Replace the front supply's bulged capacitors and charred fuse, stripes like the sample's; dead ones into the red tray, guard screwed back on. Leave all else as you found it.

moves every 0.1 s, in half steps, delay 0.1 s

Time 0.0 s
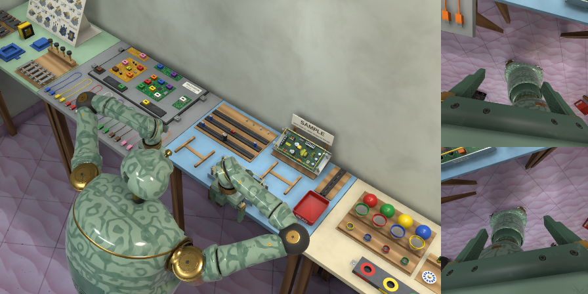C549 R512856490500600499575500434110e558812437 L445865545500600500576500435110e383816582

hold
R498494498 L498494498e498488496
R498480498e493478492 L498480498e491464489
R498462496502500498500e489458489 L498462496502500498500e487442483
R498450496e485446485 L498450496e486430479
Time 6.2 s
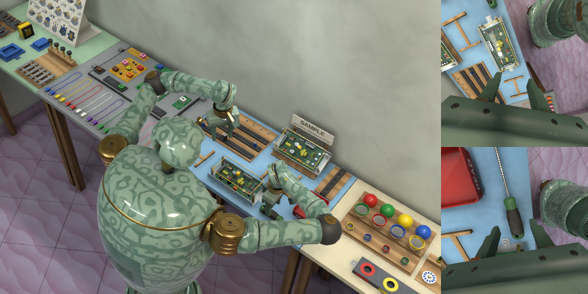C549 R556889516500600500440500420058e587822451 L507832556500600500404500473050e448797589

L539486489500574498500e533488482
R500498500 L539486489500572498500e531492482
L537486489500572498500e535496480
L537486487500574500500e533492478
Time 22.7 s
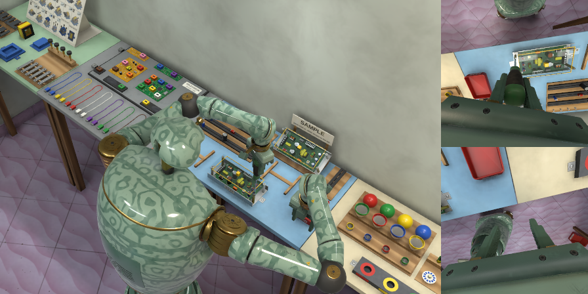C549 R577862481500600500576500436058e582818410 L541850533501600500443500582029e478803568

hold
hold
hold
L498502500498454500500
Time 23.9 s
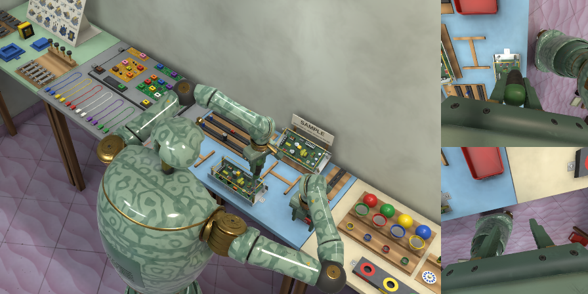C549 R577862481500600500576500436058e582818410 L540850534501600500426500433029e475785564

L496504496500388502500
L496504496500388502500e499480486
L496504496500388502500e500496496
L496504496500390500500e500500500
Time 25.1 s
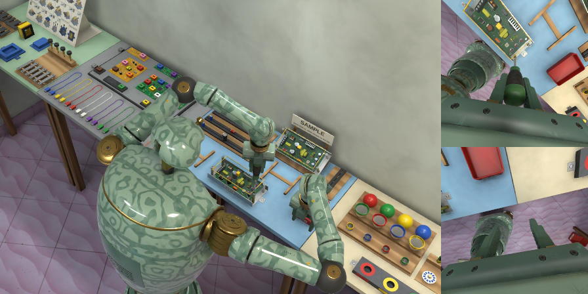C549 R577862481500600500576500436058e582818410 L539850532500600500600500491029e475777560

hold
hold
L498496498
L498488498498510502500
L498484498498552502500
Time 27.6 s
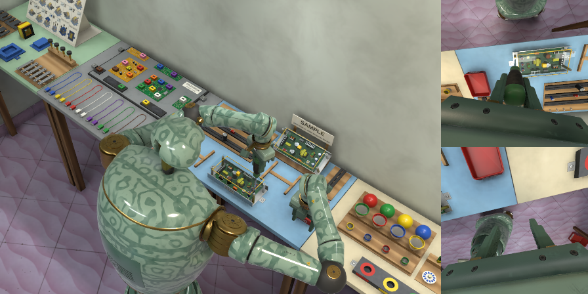C549 R577862481500600500576500436058e582818410 L541848533500600500458500591029e480814566

L498498496500616500500e500498500
L498498496500616498500e500500500
L496498498500618498500
L494500498500618500500
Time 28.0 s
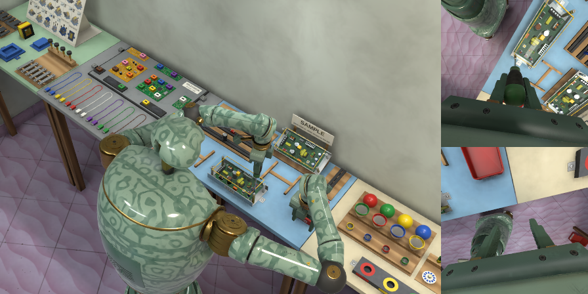C549 R577862481500600500576500436058e582818410 L541848532500600500544500590029e480814566

L496502498500618500500
L496500500500616500500
L496500500502610500500
L498500500502566500500
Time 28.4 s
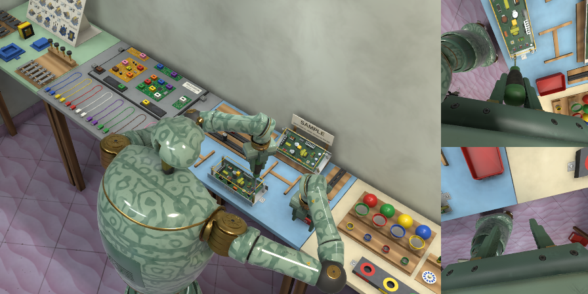C549 R577862481500600500576500436058e582818410 L540848532500600499598500520029e481821563

L498500500500522500500
hold
hold
hold
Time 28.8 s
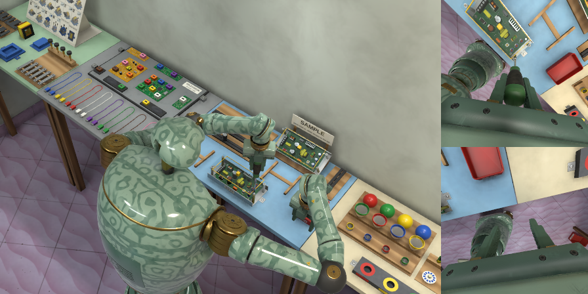C549 R577862481500600500576500436058e582818410 L539848532500600500600500491029e481823563

L500498498500500500500
L500500498
L498504500
L498508500
L500512500
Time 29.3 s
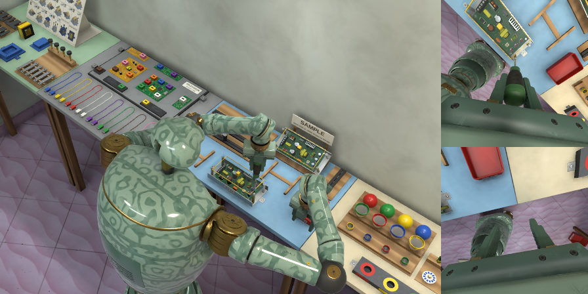C549 R577862481500600500576500436058e582818410 L539849532500600500600500491029e481823562

L500510498
hold
L498502500
hold
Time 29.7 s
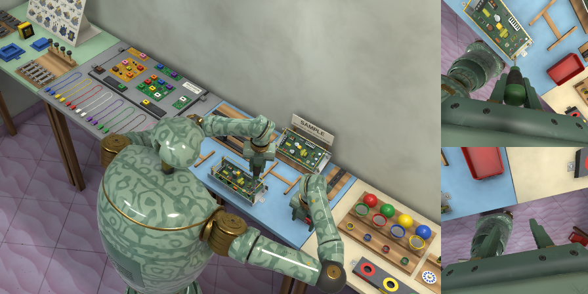C549 R577862481500600500576500436058e582818410 L539850532500600500600500491029e481825562

hold
L500502500500450500500
L502502498500400502500
L502502500500386502500
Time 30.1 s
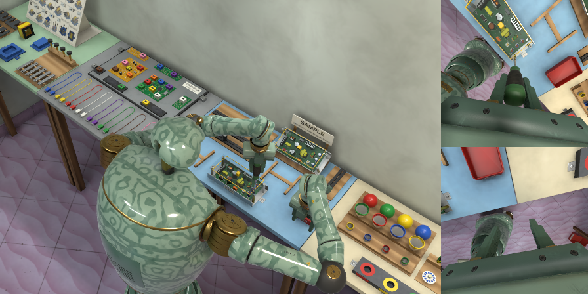C549 R577862481500600500576500436058e582818410 L540850532501600500600500506029e481824563

L502502500500382502500e497464512
L502502502500382502500
L502502502500382502500
L500502502500382502500
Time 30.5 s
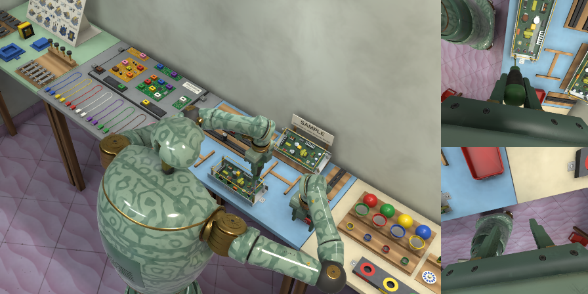C549 R577862481500600500576500436058e582818410 L540850532501600500567500574029e480816566

L500502502500380504500
L498502502500384504500
L498502502500384502500
L496502502500384502500
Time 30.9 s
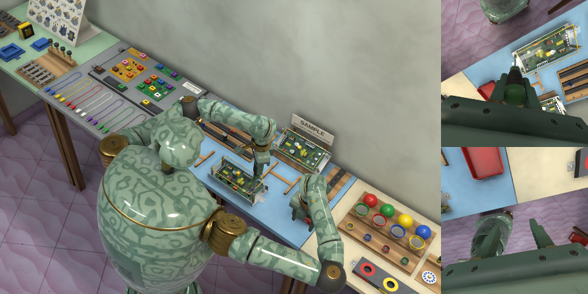C549 R577862481500600500576500436058e582818410 L541850533501600500472500596029e478806568

L496502502498382502500
L496502502498384502500
L496502500498384502500
L496502498498382502500
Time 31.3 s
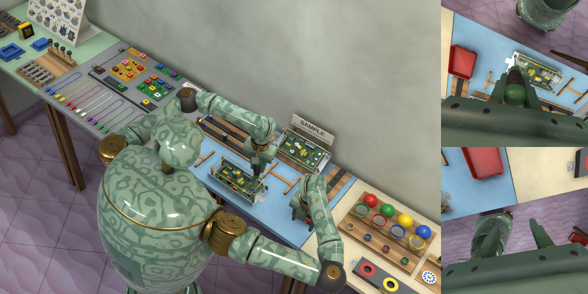C549 R577862481500600500576500436058e582818410 L540850534501600500408501539029e476796568

L496502498498384502500
L496502498498384502500
L496502498498384502500
L496502496500382502500
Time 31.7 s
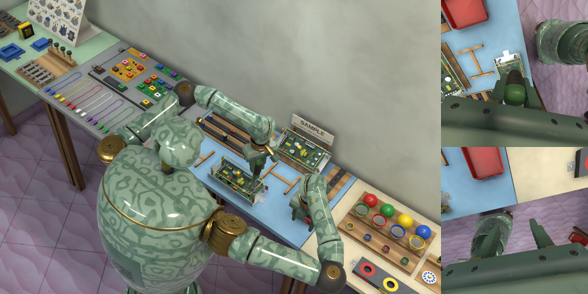C549 R577862481500600500576500436058e582818410 L540850534500600500412500452029e475786565

L496502496500384502500
L498502496500384502500e499472480
L498502496500384500500e499488492
L498502496500384500500e498498500
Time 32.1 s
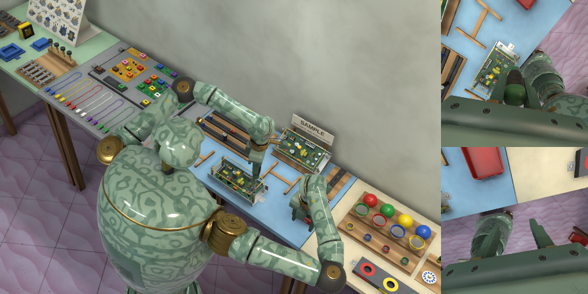C549 R577862481500600500576500436058e582818410 L539850533500600500483500401029e474778560

L498502496500384500500e502502500
L500502496500384500500e504502498
L502502498500382502500e504504498
L502502498500382500500e504506500
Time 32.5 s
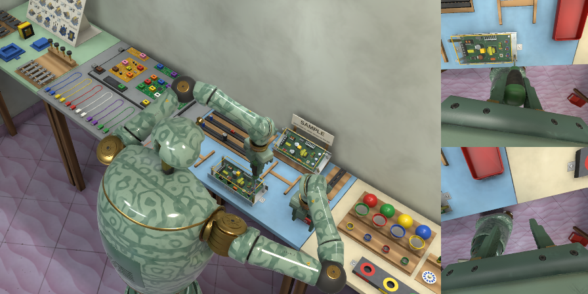C549 R577862481500600500576500436058e582818410 L539850532500600500557500418029e474777560

L500500498500392500500e500506504
L500494498500434500500
L498486500500486500500
L496484500502548500500
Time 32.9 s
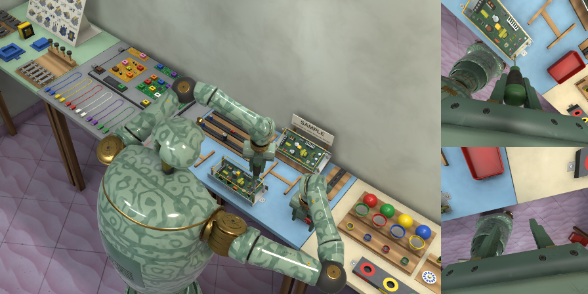C549 R577862481500600500576500436058e582818410 L540850532500600499599500487029e474778560

L496490500502596500500
L496496502500614500500
L498498502500616500500
L498500502500616500500
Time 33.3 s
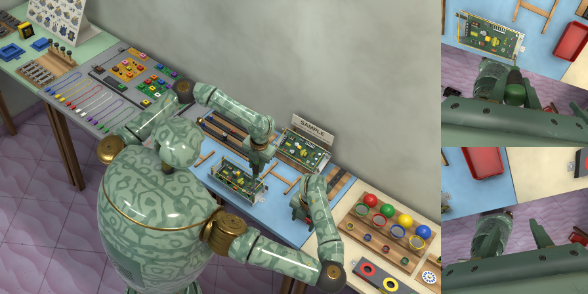C549 R577862481500600500576500436058e582818410 L539848532500600500576500435029e474783564

L498500504500616500500
L498500504500616500500
L500500502500616500500
L502500502502618500500
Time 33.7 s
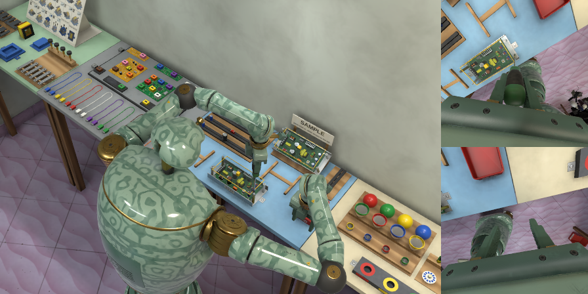C549 R577862481500600500576500436058e582818410 L539848533500600500498500400029e475794568

L502498502502616498500
L504498502500616498500
L502500502500618500500
L504500500500618500500
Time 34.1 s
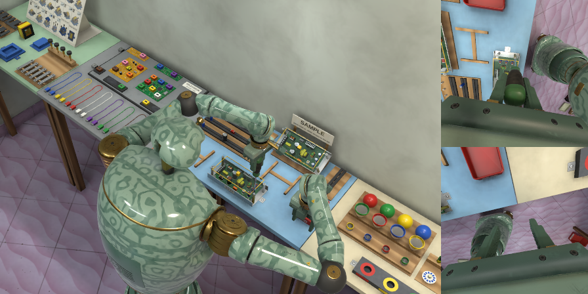C549 R577862481500600500576500436058e582818410 L540848534500600500421500439029e477803569

L504500498500616500500
L502500496502616498500
L502500496502618498500
L502498498500616500500e505514492
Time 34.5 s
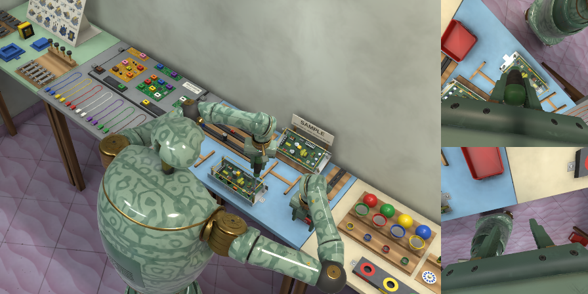C549 R577862481500600500576500436058e582818410 L540848534500600500403500525029e479812567

L502500496500618500500e504500496
L502500494500618498500e502498498
L500500494500618498500e502502498
L498498496500616500500e500498500
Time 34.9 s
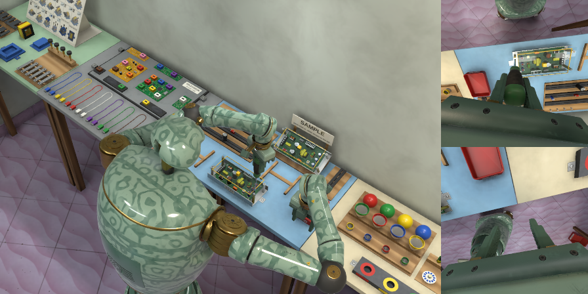C549 R577862481500600500576500436058e582818410 L541848533500600500459500591029e480814565

L498498496500614500500e500500500
L498498496500616498500e500502500
L496500496500618498500e500508500
L494500496500618500500
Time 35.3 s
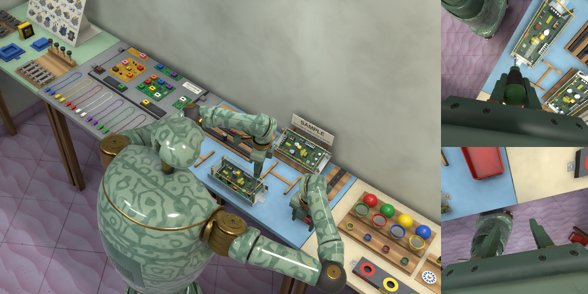C549 R577862481500600500576500436058e582818410 L541848532500600500534500594029e480814565

L494502496500618500500
L496502498500618500500
L496500500502608500500
L496500500502566500500
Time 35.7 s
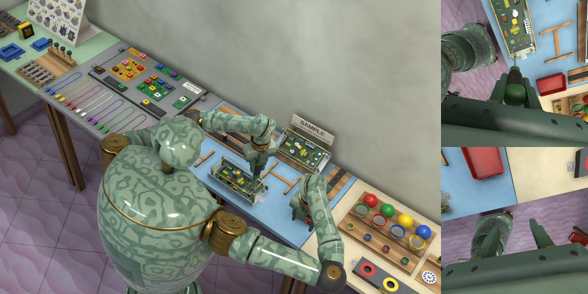C549 R577862481500600500576500436058e582818410 L540849532500600499595500531029e481821563

L498502500
L498500500500502500500
L498500500500500500500
hold
hold
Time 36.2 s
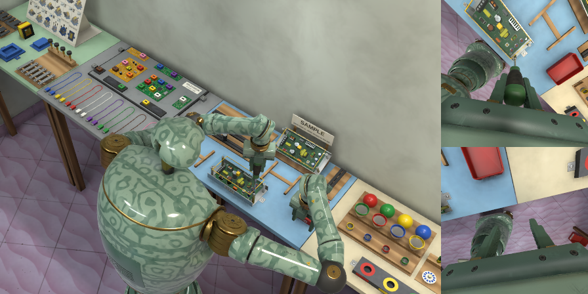C549 R577862481500600500576500436058e582818410 L539849532500600500600500491029e481823563

L500504498
L500508498
L500506500
L498502500
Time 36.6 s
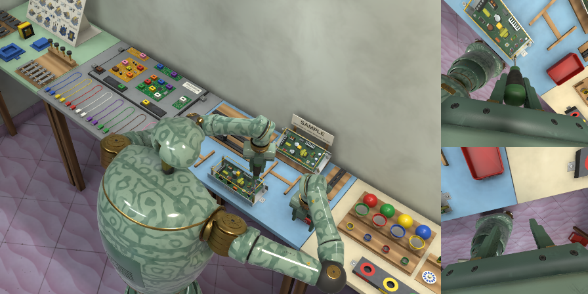C549 R577862481500600500576500436058e582818410 L540850532500600500600500491029e481824562

hold
hold
L500502500500450500500
L502502500498400500500e497478510
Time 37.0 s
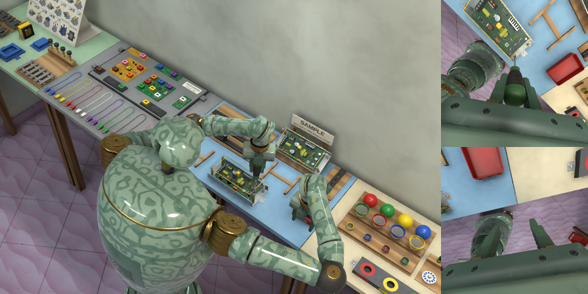C549 R577862481500600500576500436058e582818410 L540850532500600500600500496029e481824562

L502502500498386502500
L504502500500384502500
L502502502500382502500e497462510
L500502504500380502500
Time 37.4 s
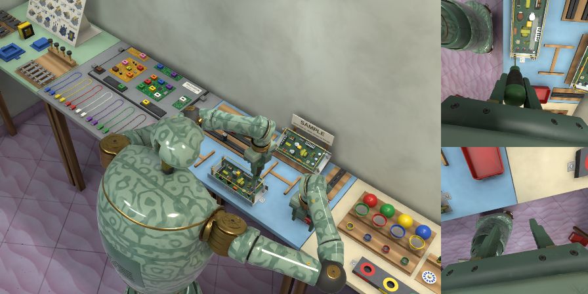C549 R577862481500600500576500436058e582818410 L540850532501600500567499574029e480818565

L500502504500382502500
L500502504498382504500
L498502504498382504500
L496502502500382504500
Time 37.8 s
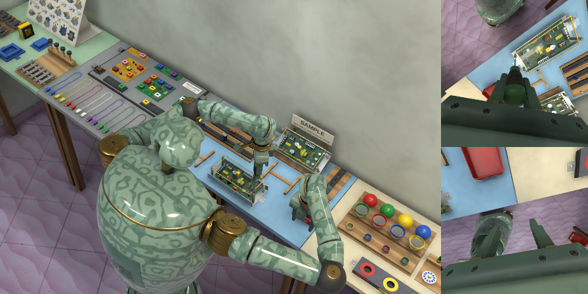C549 R577862481500600500576500436058e582818410 L541850533501600500495500600029e478809567

L496502500500382504500
L496502500500382502500
L494502500498384502500
L494502500498384502500
